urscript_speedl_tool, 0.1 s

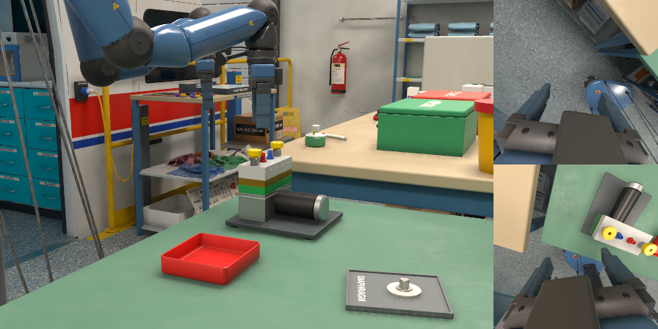R 31 152 1239, 0 100 0, 7 0 -100, 94. L -109 147 1590, 7 100 6, 7 5 -100, 94. Base. Camera 347, 0 20 98, 100 0 0

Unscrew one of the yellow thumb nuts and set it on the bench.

speedl(in_tool([-0.014, 0.104, -0.008, 0.00, 0.00, 0.35]), a=5) # right
rq_move(0) # right
speedl(in_tool([0.013, 0.078, 0.014, 0.02, -0.02, -0.35]), a=5) # left
rq_move(0) # left
set_base([0.000, 0.000, 0.00])
